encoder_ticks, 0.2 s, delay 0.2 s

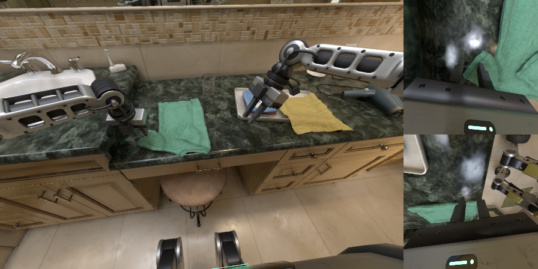R joints 94 52 -99 88 -64 77 108, 473 -213 110, -10 39 -92, -97 -24 0, 25. L joints 80 44 -90 99 -110 75 53, 506 189 39, 25 -2 -97, -8 -100 0, 31. Torso joints 315. Base. Head -6 48. Camera 118 -8 432, 67 -7 -74, -10 -99 0
3121,2640,924,3047,1315,2921,3276,25,2954,2554,1025,3176,792,2902,2649,31,315,0,0,2048,1980,2593

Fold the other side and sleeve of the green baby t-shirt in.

3121,2639,924,3047,1315,2920,3276,25,2924,2546,1014,3159,766,2873,2652,31,315,0,0,2048,1980,2593
